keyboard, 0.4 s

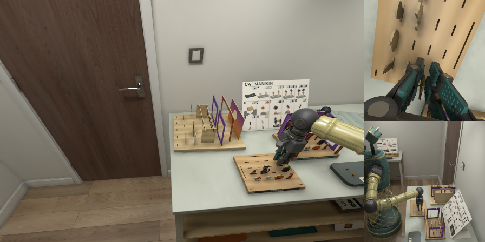R 459 599 479, 0 100 0, -8 0 100, 13. Base. Camera 671, 0 61 79, 100 0 0

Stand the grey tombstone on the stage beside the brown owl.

> a3 r58 w3
